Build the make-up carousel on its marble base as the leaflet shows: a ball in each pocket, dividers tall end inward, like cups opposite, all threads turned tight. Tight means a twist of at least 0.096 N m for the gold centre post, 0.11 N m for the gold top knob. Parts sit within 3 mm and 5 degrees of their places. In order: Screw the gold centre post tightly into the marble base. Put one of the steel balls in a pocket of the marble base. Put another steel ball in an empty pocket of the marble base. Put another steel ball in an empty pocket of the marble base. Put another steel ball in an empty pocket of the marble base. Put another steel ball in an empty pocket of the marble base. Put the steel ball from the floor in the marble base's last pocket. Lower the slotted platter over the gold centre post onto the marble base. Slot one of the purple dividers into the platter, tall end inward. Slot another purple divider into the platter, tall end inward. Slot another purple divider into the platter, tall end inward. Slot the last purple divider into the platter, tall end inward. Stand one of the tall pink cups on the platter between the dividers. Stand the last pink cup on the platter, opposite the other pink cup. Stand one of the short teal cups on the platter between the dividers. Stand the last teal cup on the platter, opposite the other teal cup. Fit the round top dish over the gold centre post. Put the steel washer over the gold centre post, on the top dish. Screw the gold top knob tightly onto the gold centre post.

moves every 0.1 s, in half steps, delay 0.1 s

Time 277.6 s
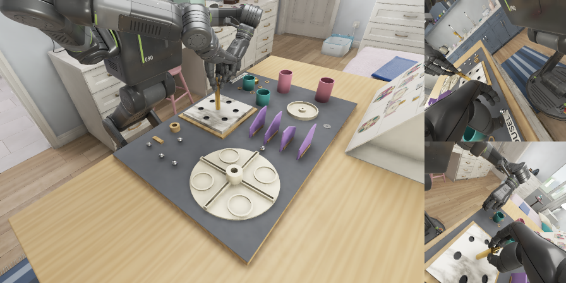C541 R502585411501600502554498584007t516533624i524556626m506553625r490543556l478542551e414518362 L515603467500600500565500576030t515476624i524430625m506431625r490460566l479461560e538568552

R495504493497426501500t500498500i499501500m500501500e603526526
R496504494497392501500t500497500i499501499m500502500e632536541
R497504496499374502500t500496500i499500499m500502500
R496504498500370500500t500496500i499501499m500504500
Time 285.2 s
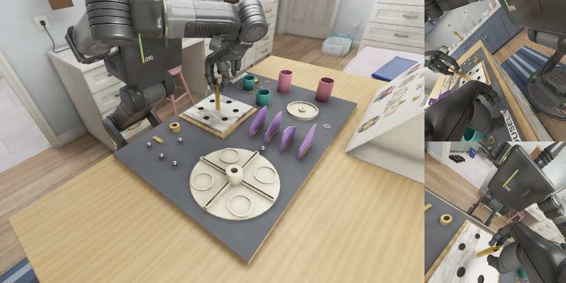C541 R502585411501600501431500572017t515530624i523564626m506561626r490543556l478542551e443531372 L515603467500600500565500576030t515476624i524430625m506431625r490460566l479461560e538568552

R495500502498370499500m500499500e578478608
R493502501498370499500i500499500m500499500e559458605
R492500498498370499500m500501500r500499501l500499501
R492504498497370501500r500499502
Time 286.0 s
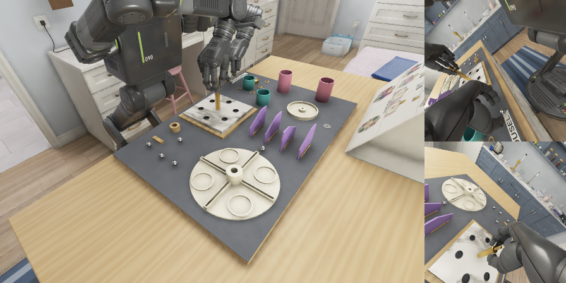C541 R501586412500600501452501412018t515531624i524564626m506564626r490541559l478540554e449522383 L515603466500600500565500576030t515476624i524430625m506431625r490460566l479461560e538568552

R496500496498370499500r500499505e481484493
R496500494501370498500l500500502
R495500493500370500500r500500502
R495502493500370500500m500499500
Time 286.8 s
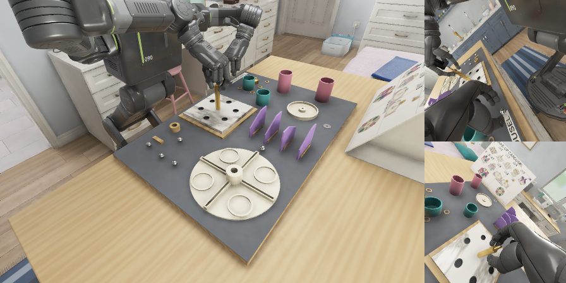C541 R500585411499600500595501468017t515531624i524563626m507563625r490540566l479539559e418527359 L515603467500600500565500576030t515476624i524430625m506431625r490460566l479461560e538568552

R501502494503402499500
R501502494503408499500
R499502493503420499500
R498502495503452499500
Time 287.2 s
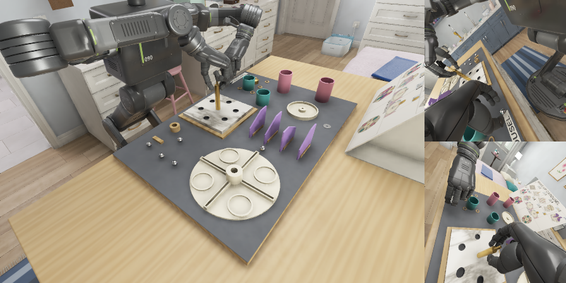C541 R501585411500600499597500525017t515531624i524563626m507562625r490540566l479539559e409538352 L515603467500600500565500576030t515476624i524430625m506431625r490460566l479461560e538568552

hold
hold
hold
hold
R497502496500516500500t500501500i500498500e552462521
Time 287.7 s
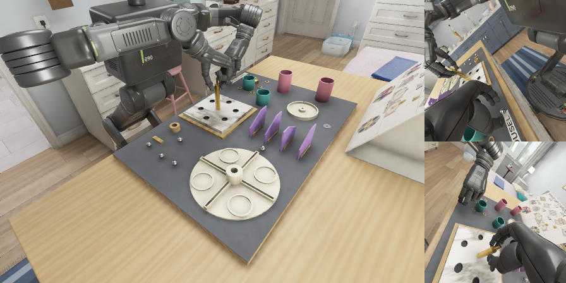C541 R501585411500600500589500545017t515531624i524563626m507562625r490540566l479539559e408542351 L515603467500600500565500576030t515476624i524430625m506431625r490460566l479461560e538568552

R497502496500536500500t500505500i500495500m500496500
R496500498500560500500i500494500
R496502498500578500500t500505500i500498500m500495500
R496500498500592500500t499500500i500500499m500498500e594438549
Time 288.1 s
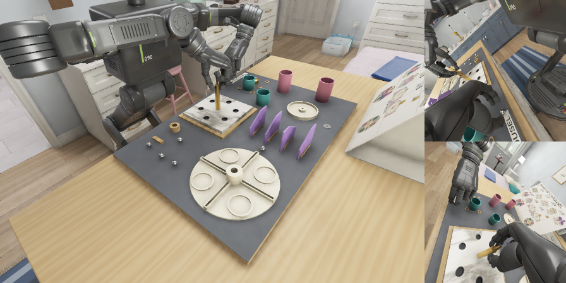C541 R501585411500600500597500525011t515534624i524560626m507560625r490540566l479539559e408537352 L515603467500600500565500576030t515476624i524430625m506431625r490460566l479461560e538567552

R496502498500606500500t501504499i499496499m499498499
R496502498500616500500t501508497i499493498m499496498r500500497l500500498
R498500499500622500500t502512496i498492498m499495497
R498500499500628500500r500500497l501500497e652436616
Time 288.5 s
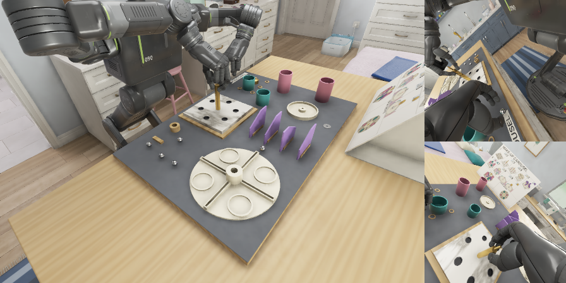C541 R501586411500600501591500458009t515535624i524559626m506559625r490540566l479539559e418528358 L515603467500600500565500576030t515476624i524430625m506431625r490460566l479461560e538568552

R498500499499630502500i498493498r500500497
R498500499499632502500m500497499l501500498e637464628
R499500497499632502500r500500497l500500498e619460637
R499500497499632502500r500500497l500500498e603472629
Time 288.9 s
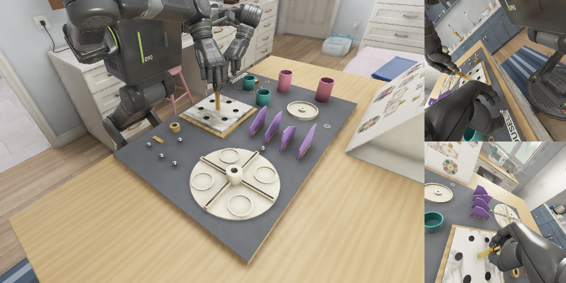C541 R501586412500600501537501407008t514535624i524558626m506558624r490540562l479539556e437520373 L515603467500600500565500576030t515476624i524430625m506431625r490460566l479461560e538568552

R499500497500632500500e601526593
R499500497502632501500t504512497r500501497l500501498e597562566
R498502495504632502500e582554561
R497502496502630501500e562526564
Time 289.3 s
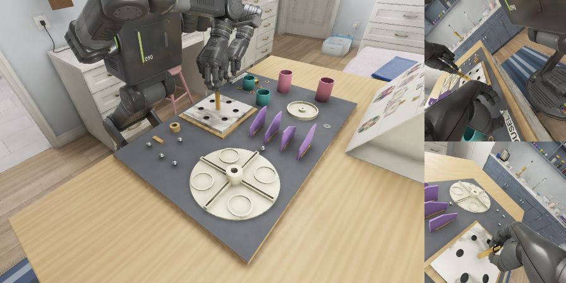C541 R501586412501600499451500413008t513535624i524558626m506558625r490540559l479540554e449521383 L515603467500600500565500576030t515476624i524430625m506431625r490460566l479461560e538568552

R499500497502630501500t505512496r500501498l500501498
R500500496502632501500e539550520
R498502495503632499500
R496502494503632499500t504510497i499492497m500496498r499502499
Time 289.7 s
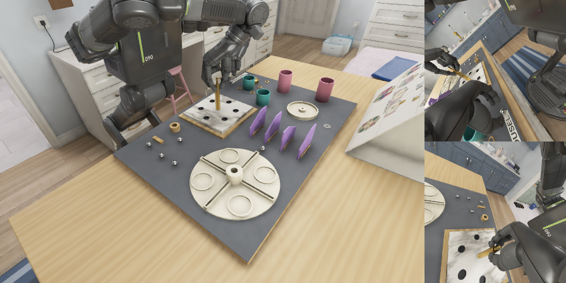C541 R502585411500600499402500482007t514536624i524559626m506558625r490541557l478541552e452526383 L515603467500600500565500576030t515476624i524430625m506431625r490460566l479461560e538568552

R496502494503632499500
R496500494503632499500
R496500494504632497500
R496500494504632497500
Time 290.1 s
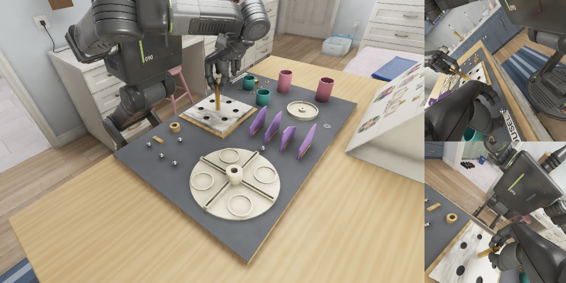C541 R502586411500600498431501572007t514536624i524558626m506558625r490543556l478541551e443529372 L515603467500600500565500576030t515476624i524430625m506431625r490460566l479461560e538568552

R496500496504632497500
R496500496504630497500e439442497
R496500496504616497500
R497500496504596497500
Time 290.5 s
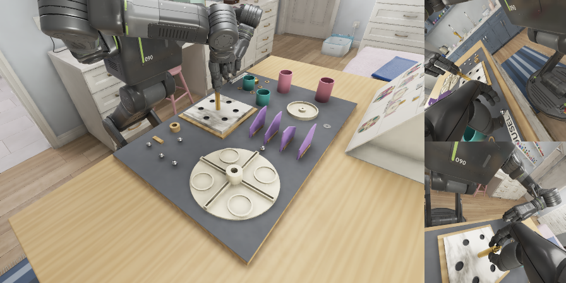C541 R501586411499600499512502599007t514536624i525559626m506558625r489543556l478541551e424524363 L515603466500600500565500576030t515476624i524430625m506431625r490460566l479461560e538568552

R497500496504560497500
hold
hold
hold
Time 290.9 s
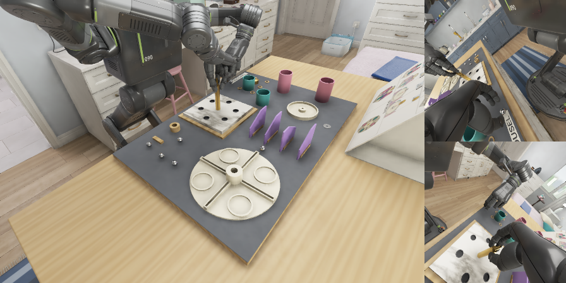C541 R501586411500600500554500584007t515536624i525559626m506558625r489543556l478541551e414516363 L515603467500600500565500576030t515476624i524430625m506431625r490460566l479461560e538568552

R499500497500484500500t502505499i499496499m500498500
R499500497500462500500t499500500i500499500m500501500
R499500497500424500500t500499500i500501500
R499502497500394500500t499499500i500501500m500502500
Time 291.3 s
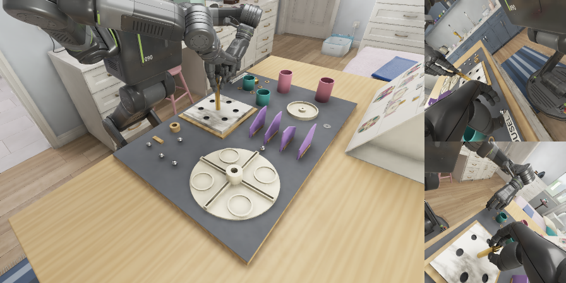C541 R501586411500600500548500587008t515536624i525559626m506558625r489543556l478541551e416519363 L515603467500600500565500576030t515476624i524430625m506431625r490460566l479461560e538568552

R501502498500376500500t500498500i500502500m500502500
R500502500500370500500t500497500i500502500m500503500e650536576
R497502501500368500500i499502499m500503500
R496502500500370500500m500501500
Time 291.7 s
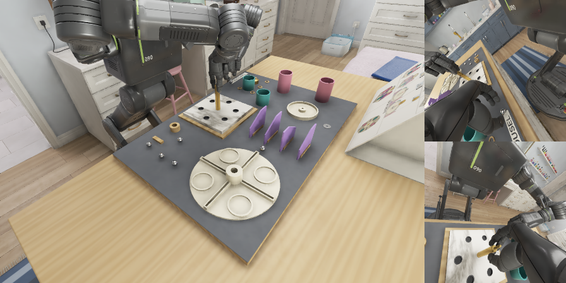C541 R502586411500600500469500595013t515533624i525563626m506561625r489543556l478541551e434529366 L515603466500600500565500576030t515476624i524430625m506431625r490460566l479461560e538568552

R496502500500370500500m500499500e617512607
R496502500497370501500m500499500r500499502l500499501
R493502501497370501500t500499500r501496503l501497503e582480610
R494502499497370501500r500498506l501498505e561462606
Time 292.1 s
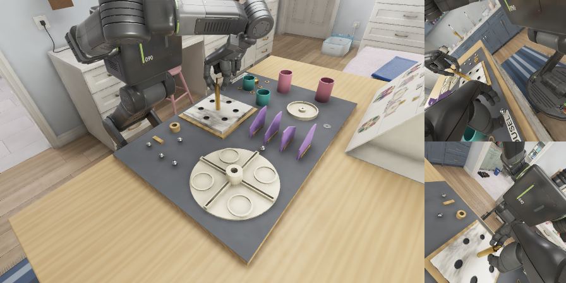C541 R502586411501600501411500546016t515532624i524564625m506562625r489543556l478541551e449531377 L515603467500600500565500576030t515476624i524430625m506431625r490460566l479461560e538568552

R494500499498370499500i500499500m500501500
R492502498498370499500r500500503
R493502496498370499500r500500502l500500502
R496502496498372499500r500500502
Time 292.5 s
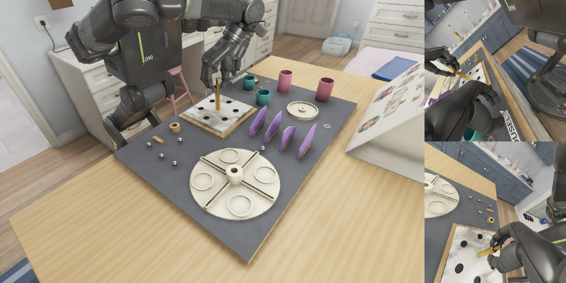C541 R502586412500600501413500450017t515531624i524563625m506562625r490541562l479539556e451524385 L515603467500600500565500576030t515476624i524430625m506431625r490460566l479461560e538568552

R495500497498372499500r500500502l500500502e500474522
R495500497500372500500r500500502
R494500495500370500500m501500500r500500502l501500502
R496502494500370500500r500500502
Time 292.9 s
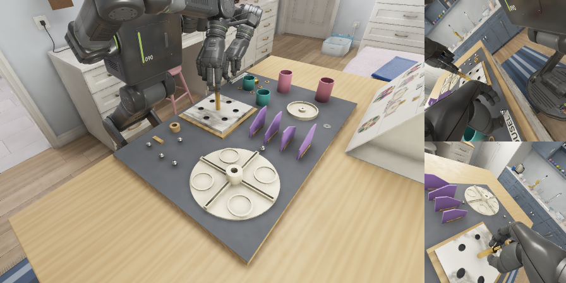C541 R501586412500600500483500401017t515531624i524563625m506563625r490540564l478539558e444519380 L515603467500600500565500576030t515476624i524430625m506431625r490460566l479461560e538568552

R496502494501370498500e463506466
R496502494501370498500
R496500494501370498500
R496500494500372500500
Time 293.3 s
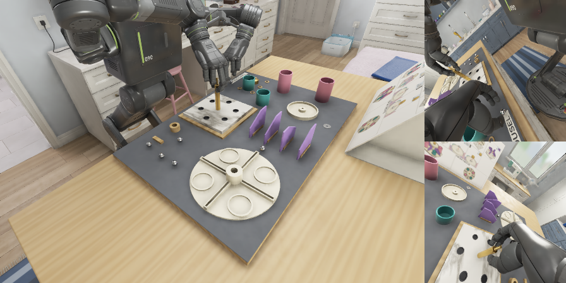C541 R501586412500600500557501418017t515531624i524563625m507563625r490540566l479539559e428522366 L515603467500600500565500576030t515476624i524430625m506431625r490460566l479461560e538568552

R497502492501384498500e472540471
R499502493503396499500
R499502493503404499500
R501502494503408499500
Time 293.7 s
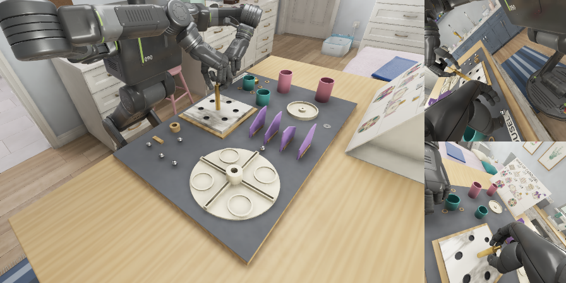C541 R501586411500600499599500487017t515531624i524563625m507563625r490540566l479539559e411533355 L515603466500600500565500576030t515476624i524430625m506431625r490460566l479461560e538568552

R501500494503422499500
R500500496503454499500
hold
hold
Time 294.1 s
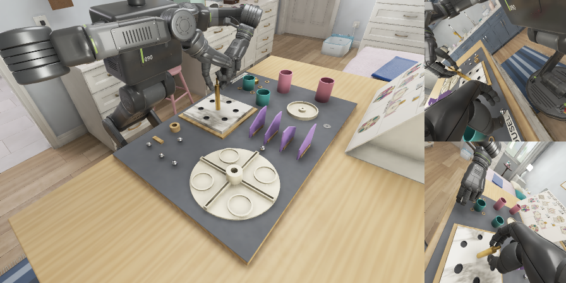C541 R501585411500600500591500542017t515531624i524563625m507563625r490540566l479539559e409541351 L515603467500600500565500576030t515476624i524430625m506431625r490460566l479461560e538568552

hold
R496502496
Rt500502500i500498500m500499500
R497502496500512500500t500505500i500495500m500496500
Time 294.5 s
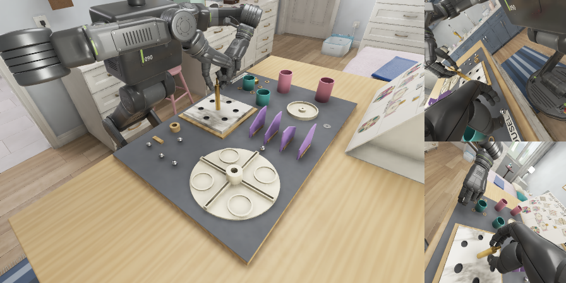C541 R501585411500600500589500545017t515531624i524563625m507563625r490540566l479539559e408542351 L515603467500600500565500576030t515476624i524430625m506431625r490460566l479461560e538568552

R497502496500530500500
R496502498500556500500t500505500m500496500
R495502497500578500500t501500500i499500500m500495501
R496502498500590500500t501502499i499498499m500499500
